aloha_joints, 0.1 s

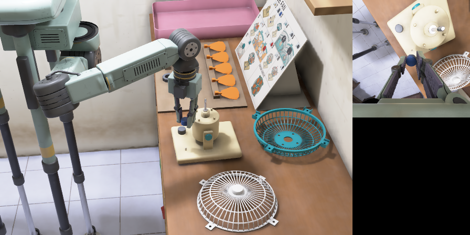R joints 94 105 -72 121 -67 97 -38, 554 -194 142, -1 1 -100, 93 -37 -1, 24. Torso joints 609. Base. Camera 578 -1473 1084, -3 81 -59, 100 2 -3
[1.649, 1.830, -1.259, 2.110, -1.174, 1.699, -0.667, 0.20, 0.609, 0.000, 0.000, 0.000]

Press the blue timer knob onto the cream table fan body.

[1.667, 1.793, -1.338, 2.154, -1.258, 1.639, -0.663, 0.00, 0.609, 0.000, 0.000, 0.000]
